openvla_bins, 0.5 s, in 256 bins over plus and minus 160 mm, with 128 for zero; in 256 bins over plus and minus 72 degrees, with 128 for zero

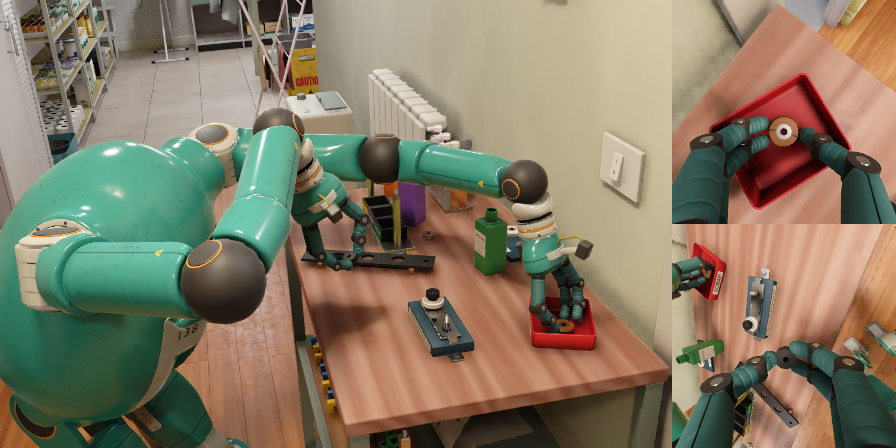R 21 47 1151, 44 75 50, -79 58 -18, 12, tips 0 -15 145, 12 14 146, -12 14 146. L 368 154 1193, 30 94 17, -70 34 -62, 33, tips 0 26 145, 12 -25 146, -12 -24 146. Base. Camera 688, -6 -91 -42

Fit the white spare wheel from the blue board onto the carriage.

128 128 128 128 128 128 0 128 129 128 128 128 128 128 128 128 120 78 110 126 129 126 90 128 134 128 128 123 128 128 124 128 128 128 128
